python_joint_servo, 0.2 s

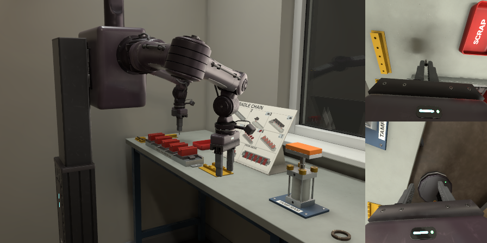R joints 101 97 -118 131 -77 -13 7, 283 -372 129, 0 0 -100, -90 -43 0, 59. L joints 83 39 -113 33 -69 19 -92, 578 480 87, 0 1 -100, -1 -100 -1, 8. Torso joints 791. Base. Camera -343 -1232 471, 47 86 -17, 88 -48 0
right.servo_j([1.760, 1.696, -2.067, 2.284, -1.352, -0.220, 0.127])
right.gripper.move(0.059)
left.servo_j([1.444, 0.685, -1.973, 0.577, -1.208, 0.335, -1.606])
left.gripper.move(0.008)
torso.move(0.791)
base.move(0.000, 0.000, 0.000)

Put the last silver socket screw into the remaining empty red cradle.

right.servo_j([1.760, 1.702, -2.067, 2.282, -1.351, -0.221, 0.118])
left.servo_j([1.449, 0.692, -1.969, 0.594, -1.211, 0.326, -1.599])
left.gripper.move(0.000)
base.move(0.001, 0.002, 0.000)
